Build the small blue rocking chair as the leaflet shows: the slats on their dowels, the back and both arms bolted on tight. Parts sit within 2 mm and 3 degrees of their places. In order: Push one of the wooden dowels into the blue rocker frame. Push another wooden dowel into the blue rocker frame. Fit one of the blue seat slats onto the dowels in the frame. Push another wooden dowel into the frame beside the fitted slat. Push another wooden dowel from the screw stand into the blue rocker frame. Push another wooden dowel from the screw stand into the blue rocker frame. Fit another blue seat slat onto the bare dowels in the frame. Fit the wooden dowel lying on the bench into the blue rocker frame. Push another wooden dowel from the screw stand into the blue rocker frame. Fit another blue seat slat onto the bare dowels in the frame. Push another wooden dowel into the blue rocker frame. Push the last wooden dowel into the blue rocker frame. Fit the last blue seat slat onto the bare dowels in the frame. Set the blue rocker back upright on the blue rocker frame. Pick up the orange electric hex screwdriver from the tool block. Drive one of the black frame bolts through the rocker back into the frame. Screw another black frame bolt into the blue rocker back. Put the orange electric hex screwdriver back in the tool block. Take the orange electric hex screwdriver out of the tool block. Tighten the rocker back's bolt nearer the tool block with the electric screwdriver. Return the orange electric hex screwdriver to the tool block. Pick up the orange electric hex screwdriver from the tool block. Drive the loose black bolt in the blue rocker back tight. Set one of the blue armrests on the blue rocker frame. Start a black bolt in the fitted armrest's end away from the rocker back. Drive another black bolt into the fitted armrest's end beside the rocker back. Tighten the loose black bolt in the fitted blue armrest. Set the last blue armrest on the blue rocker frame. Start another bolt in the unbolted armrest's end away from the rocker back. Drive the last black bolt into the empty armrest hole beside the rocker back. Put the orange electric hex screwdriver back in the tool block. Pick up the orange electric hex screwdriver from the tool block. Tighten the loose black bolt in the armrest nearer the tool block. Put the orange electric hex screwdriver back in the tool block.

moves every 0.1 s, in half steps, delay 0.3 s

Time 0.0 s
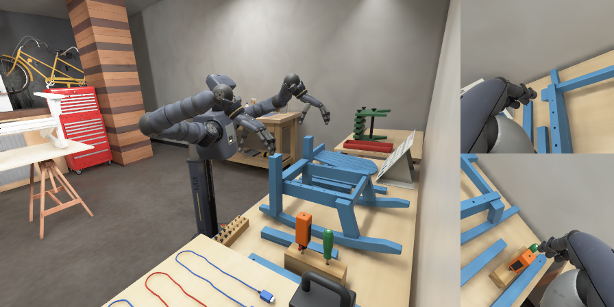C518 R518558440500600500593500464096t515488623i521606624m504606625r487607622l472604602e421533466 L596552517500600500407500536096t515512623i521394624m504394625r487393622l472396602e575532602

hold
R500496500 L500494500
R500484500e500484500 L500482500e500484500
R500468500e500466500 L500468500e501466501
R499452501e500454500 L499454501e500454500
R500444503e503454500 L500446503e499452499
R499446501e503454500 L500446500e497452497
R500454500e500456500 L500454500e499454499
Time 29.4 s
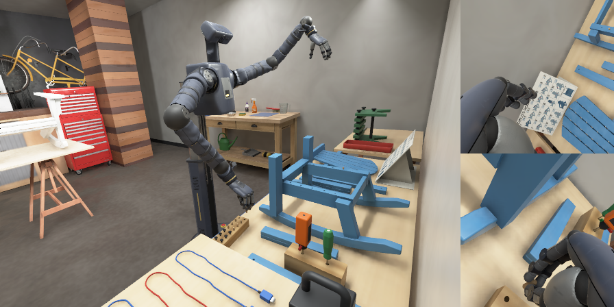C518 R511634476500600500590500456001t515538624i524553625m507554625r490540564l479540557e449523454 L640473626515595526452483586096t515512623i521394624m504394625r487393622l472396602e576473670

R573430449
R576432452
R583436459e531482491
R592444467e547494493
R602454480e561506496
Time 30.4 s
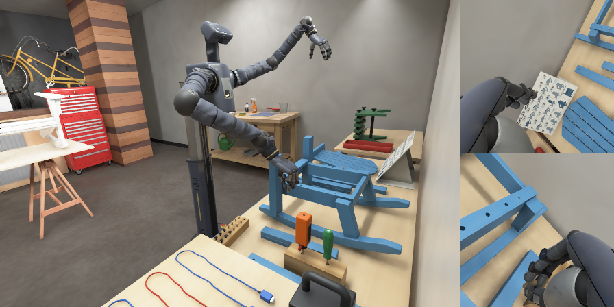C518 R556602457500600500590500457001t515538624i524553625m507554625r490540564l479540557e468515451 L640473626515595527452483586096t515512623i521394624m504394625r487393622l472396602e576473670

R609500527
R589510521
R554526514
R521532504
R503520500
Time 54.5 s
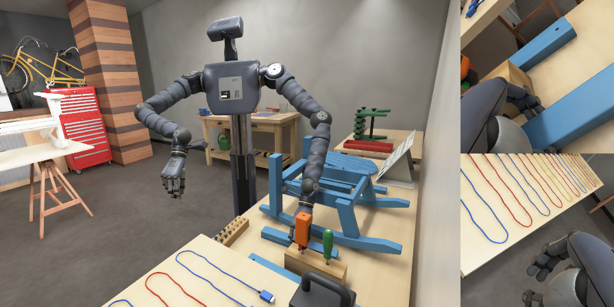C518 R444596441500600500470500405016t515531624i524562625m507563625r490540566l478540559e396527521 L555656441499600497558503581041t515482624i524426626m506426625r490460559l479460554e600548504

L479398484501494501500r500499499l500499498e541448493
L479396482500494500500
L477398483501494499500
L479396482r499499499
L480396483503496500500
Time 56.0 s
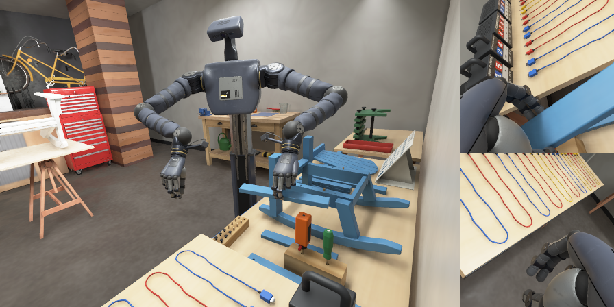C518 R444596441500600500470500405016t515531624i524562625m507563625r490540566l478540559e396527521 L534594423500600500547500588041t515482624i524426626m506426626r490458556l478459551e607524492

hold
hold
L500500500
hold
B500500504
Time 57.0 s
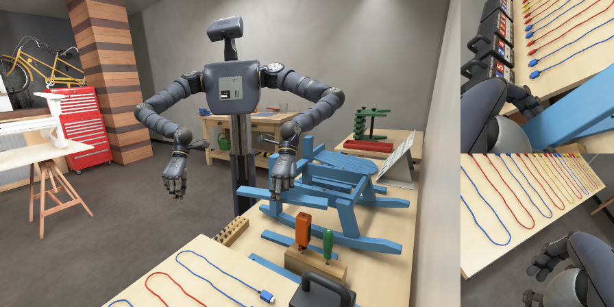C518 R448596440500600500473500404016t515531624i524562625m507563625r490540566l478540559e398527517 L537593423500600500544500590041t515482624i524426626m506426626r490458556l478459551e608524494

B500500556
R501498501 L501498501 B500500562
B500500568
B500500573
B500500577
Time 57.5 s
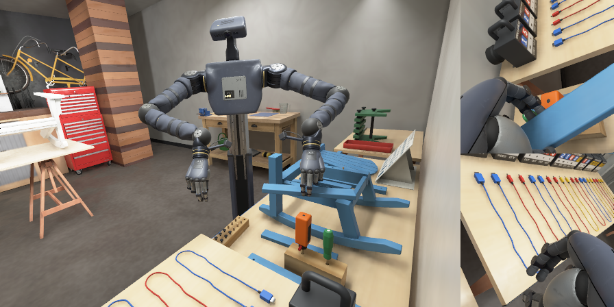C518 R476596431500600500491500400016t515531624i524562625m507563625r490540566l478540559e412527498 L566593431500600500526500596041t515482624i524426626m506426626r490458556l478459551e623524514

R501500501 L501498501 B500500581
R501500501 B500500583
L500498503 B500500584
B500500584
L499498501500498500500 B500500583
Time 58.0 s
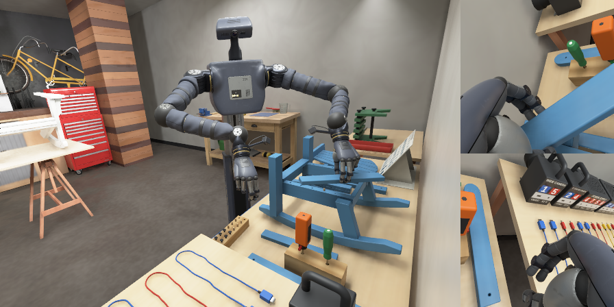C518 R520596429500600500520500402016t515531624i524562625m507563625r490540566l478540559e440527475 L607594454500600500498500600041t515482624i524426626m506426626r490458556l478459551e637524550

B500500581
R499498501 B500500577
B500500573
B500500568
B500500563
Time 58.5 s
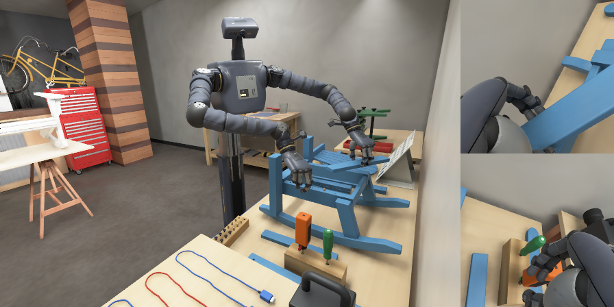C518 R565596440500600500548500412016t515531624i524562625m507563625r490540566l478540559e475527459 L640594490500600500467500595041t515482624i524426626m506426626r490458556l478459551e640524590

L499498499 B500500556
B500500548
R496500499 B500500540
L497498497 B500500532
B500500523
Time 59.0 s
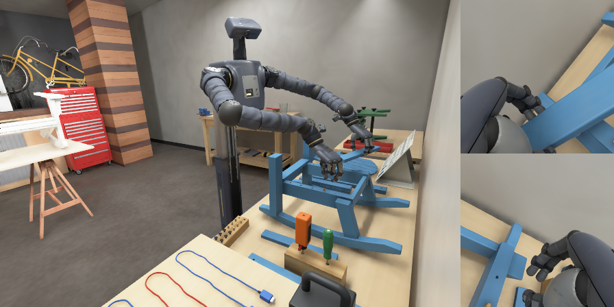C518 R595596456500600500566500425016t515531624i524562625m507563625r490540566l478540559e502527455 L657594522500600500447500585041t515482624i524426626m506426626r490458556l478459551e635524620

B500500513
R497500497 L497498497500502500500
hold
hold
L500498500
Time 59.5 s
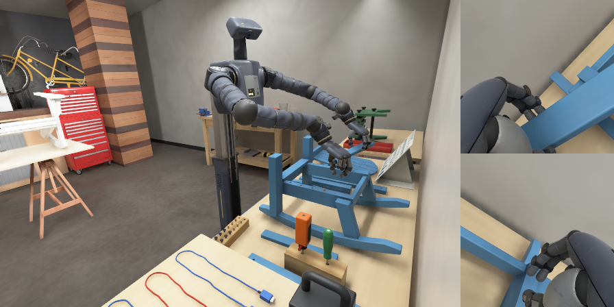C518 R604596463500600500572500430016t515531624i524562625m507563625r490540566l478540559e511527455 L661594533500600500442500581041t515482624i524426626m506426626r490458556l478459551e632525629

hold
hold
R483494497506498494500 L500480500
R465488493511498489500 L494464497
R446484489518496484500 L476464479500496500500
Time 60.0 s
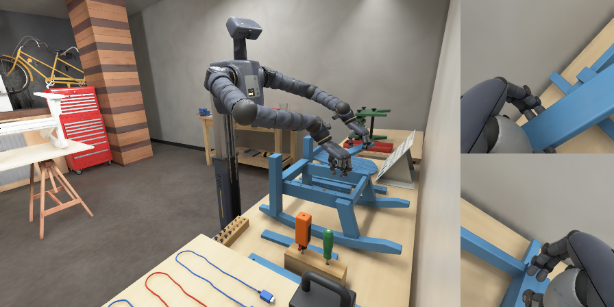C518 R604596463500600500572500430016t515531624i524562625m507563625r490540566l478540559e511527455 L661594532500600500442500581041t515482624i524426626m506426626r490458556l478459551e632524629

R438482489523494480500 L450482459500494500500
R436482487524494479500 L432502441499492499500
R439484490523496480500 L425516434499490499500
R452486492517496483500 L421522429499488499500e489538429
R466490494511496489500 L421524429499488499500e486536424
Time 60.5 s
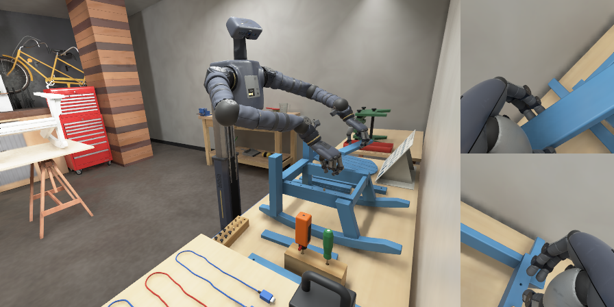C518 R591592461514598516574500433016t515531624i524562625m507563625r490540566l478540559e490525450 L652588525500600500439500579041t515482624i524426626m506426626r490458556l478459551e632526624

R483494497508498494500 L421524429499488499500e480538421
L421524429499488499500e472540418
R500498500500500500500 L421522429499490499500e466538415
L421524429500490497500e460534415
L424524432499490499500e455532418
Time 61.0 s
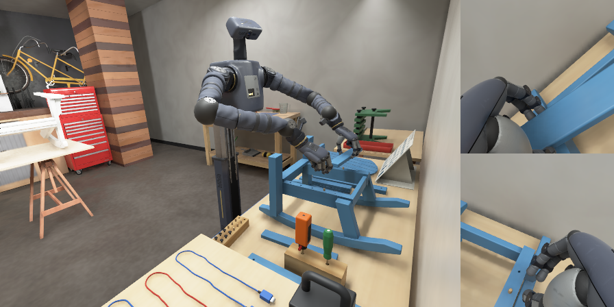C518 R584589460522594526576500435016t515531624i524562625m507563625r490540566l478540559e478522449 L631595506501600498430502572041t515482624i524426626m506426626r490458556l478459551e627536604

L429528441499490499500e453528428
L456538465
L483540486
L500528500
hold
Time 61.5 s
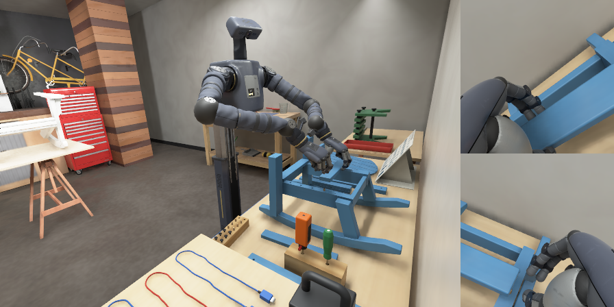C518 R584589460522594526576500435016t515531624i524562625m507563625r490540566l478540559e478522449 L613603490503600498425503566041t515482624i524426626m506426626r490458556l478459551e616544585

hold
L500498500500498500500
hold
hold
hold
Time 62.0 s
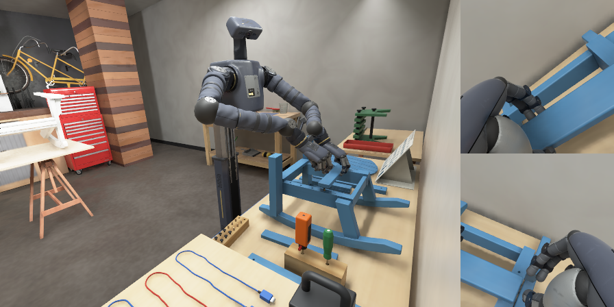C518 R584589460522594526576500435016t515531624i524562625m507563625r490540566l478540559e478522449 L613606490503600498425503566041t515482624i524426626m506426626r490458556l478459551e615546585

hold
L500498503
R499500501 L500496503
hold
hold
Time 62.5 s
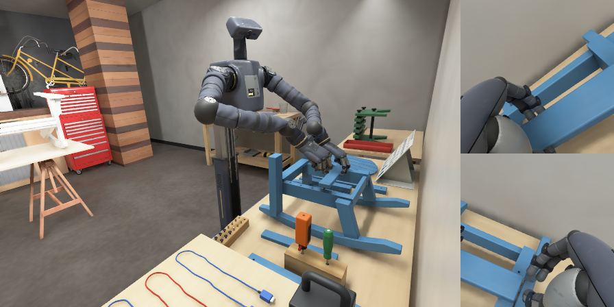C518 R584589460522594526576500435016t515531624i524562625m507563625r490540566l478540559e478522449 L614606490503600498424503565041t515482624i524426626m506426626r490458556l478459551e615546585

hold
L500504500
L499508499500502497500
L497510500
R500500500 L497506500500500500500
L500504500
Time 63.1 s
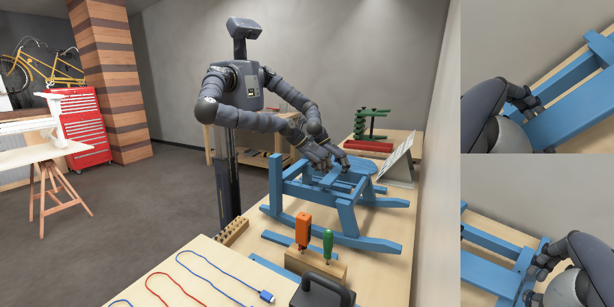C518 R584589460522594526576500435016t515531624i524562625m507563625r490540566l478540559e478522449 L614607490503600498425504566041t515482624i524426626m506426626r490458556l478459551e615546585

hold
hold
hold
hold
L499498501
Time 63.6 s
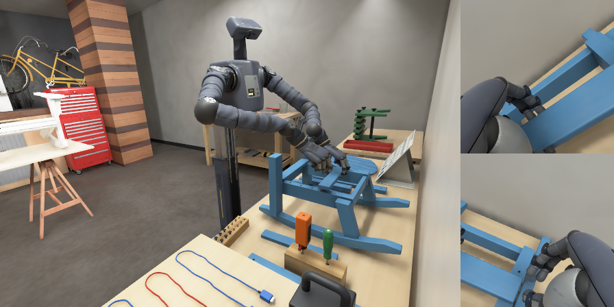C518 R584589460522594526576500435016t515531624i524562625m507563625r490540566l478540559e478522449 L613608490503600498425504566041t515482624i524426626m506426626r490458556l478459551e614547584

L499498501501500499500t501478495i498512497m501511496r500499500
L499500501
L499502501
L499504501
L500504500
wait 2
